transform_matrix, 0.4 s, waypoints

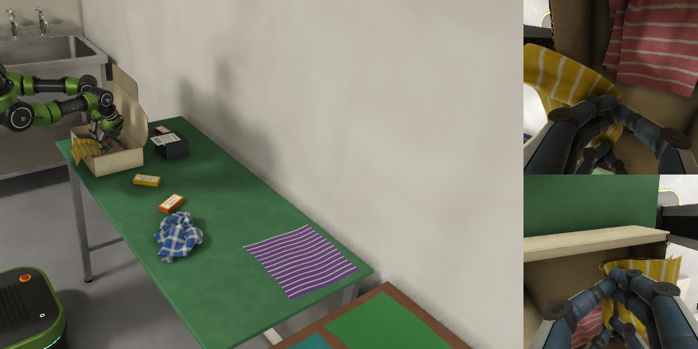R 528 -54 97, -24 12 -96, -97 0 24, 0, tips 0 -3 144, 12 6 145, -12 4 147. L 528 22 97, -24 -11 -96, 97 -1 -24, 0, tips 0 12 143, 12 -1 145, -12 0 146. Base. Camera -64 -1761 1071, 55 65 -52, 80 -60 9
right matrix: -0.032 -0.970 -0.239 0.528 -0.993 0.003 0.118 -0.054 -0.114 0.241 -0.964 0.097; gripper: 0.000; thumb: 0.000 -0.003 0.144; index: 0.012 0.006 0.145; middle: -0.012 0.004 0.147
left matrix: -0.020 0.971 -0.239 0.528 0.994 -0.006 -0.109 0.022 -0.108 -0.240 -0.965 0.097; gripper: 0.000; thumb: 0.000 0.012 0.143; index: 0.012 -0.001 0.145; middle: -0.012 0.000 0.146
base: 0.000 0.000 0.000

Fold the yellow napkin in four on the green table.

right matrix: -0.019 -0.991 -0.133 0.562 -0.993 0.004 0.115 -0.055 -0.114 0.134 -0.984 0.067; thumb: 0.000 0.023 0.127; index: 0.012 -0.013 0.135; middle: -0.012 -0.019 0.133
left matrix: -0.008 0.991 -0.134 0.563 0.994 -0.008 -0.113 0.023 -0.113 -0.134 -0.985 0.068; thumb: 0.000 -0.012 0.130; index: 0.012 0.017 0.134; middle: -0.012 0.022 0.133
